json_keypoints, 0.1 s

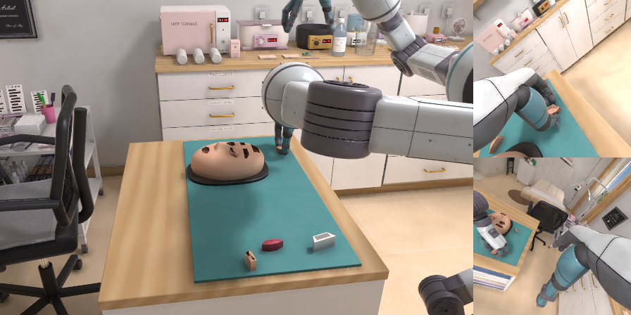R 515 -587 1158, 0 0 -100, 100 0 0, 119, tips 21 -14 152, 30 130 154, 6 130 155. L 601 -360 837, 0 0 -100, -1 100 0, 34, tips 22 -31 153, 30 -86 155, 6 -85 154. Base. Camera 733 820 1371, 1 -90 -44, -100 -1 0
{"right": {"points": [515.3, -587.1, 1277.6, 445.8, -587.1, 1157.6, 584.8, -587.1, 1157.6], "thumb": [21.3, -13.6, 151.9], "index": [30.0, 129.6, 153.6], "middle": [5.7, 130.2, 154.5]}, "left": {"points": [600.9, -359.9, 956.7, 600.8, -333.0, 836.6, 601.1, -387.0, 836.7], "thumb": [21.6, -31.0, 152.9], "index": [30.1, -85.7, 154.5], "middle": [6.1, -85.0, 154.1]}, "base": [0.0, 0.0, 0.000]}

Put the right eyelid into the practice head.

{"right": {"points": [515.3, -587.1, 1277.5, 445.8, -587.1, 1157.5, 584.8, -587.1, 1157.5]}, "left": {"points": [600.9, -359.9, 955.2, 600.8, -334.4, 835.1, 601.1, -385.6, 835.2], "thumb": [21.6, -33.5, 152.9], "index": [30.1, -82.7, 154.5], "middle": [6.1, -82.5, 154.1]}, "base": [0.0, 0.1, 0.000]}
